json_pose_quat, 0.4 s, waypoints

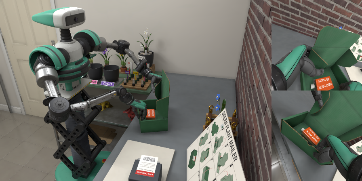R 487 -51 911, 4 2 -100, 83 55 4, 0, tips 16 38 123, 21 50 125, 5 48 124, -13 47 122, -28 49 109. L 564 111 1017, 32 -77 -56, -92 -38 0, 54, tips 17 -11 125, 21 -80 126, 4 -80 125, -12 -81 121, -28 -83 110. Base. Camera 869 -1102 1650, -32 83 -45, 94 34 -4
{"right": {"position": [0.487, -0.051, 0.911], "rotation": [0.011, 0.472, 0.881, 0.017], "gripper": 0.000, "thumb": [0.016, 0.038, 0.123], "index": [0.021, 0.050, 0.125], "middle": [0.005, 0.048, 0.124], "ring": [-0.013, 0.047, 0.122], "little": [-0.028, 0.049, 0.109]}, "left": {"position": [0.564, 0.111, 1.017], "rotation": [0.259, 0.733, -0.491, 0.391], "gripper": 0.054, "thumb": [0.017, -0.011, 0.125], "index": [0.021, -0.080, 0.126], "middle": [0.004, -0.080, 0.125], "ring": [-0.012, -0.081, 0.121], "little": [-0.028, -0.083, 0.110]}, "base": [0.000, 0.000, 0.000]}

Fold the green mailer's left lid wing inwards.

{"right": {"position": [0.487, -0.052, 0.906], "rotation": [0.008, 0.472, 0.882, 0.015], "thumb": [0.021, 0.075, 0.103], "index": [0.018, 0.023, 0.110], "middle": [0.005, 0.041, 0.120]}, "left": {"position": [0.563, 0.110, 1.017], "rotation": [0.262, 0.732, -0.494, 0.389], "gripper": 0.050, "thumb": [0.016, -0.015, 0.125], "little": [-0.028, -0.083, 0.109]}}
